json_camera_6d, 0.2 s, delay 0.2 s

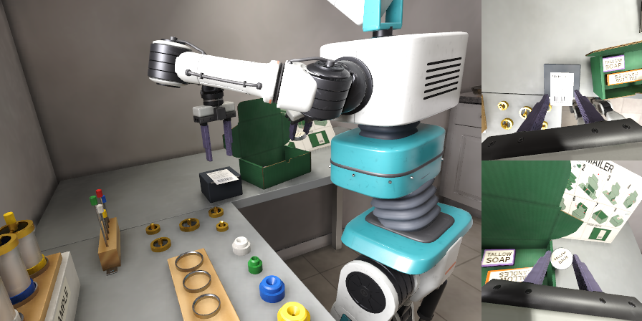R 232 -106 1181, 3 52 85, 89 -39 21, 54. L -71 -20 982, 9 94 32, 84 -24 49, 64. Base. Camera 441, -9 -94 -32
{"right": {"position": [0.232, -0.106, 1.181], "rotation": [-0.446, -0.758, 0.475, 0.895, -0.395, 0.210], "gripper": 0.054}, "left": {"position": [-0.071, -0.020, 0.982], "rotation": [-0.543, -0.222, 0.810, 0.836, -0.243, 0.493], "gripper": 0.064}, "base": [0.000, 0.000, 0.000]}

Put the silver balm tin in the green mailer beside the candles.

{"right": {"position": [0.189, -0.048, 1.129], "rotation": [-0.389, -0.795, 0.464, 0.903, -0.230, 0.363], "gripper": 0.052}, "left": {"position": [-0.071, -0.020, 0.982], "rotation": [-0.543, -0.222, 0.810, 0.835, -0.244, 0.493], "gripper": 0.064}, "base": [0.000, 0.000, 0.000]}
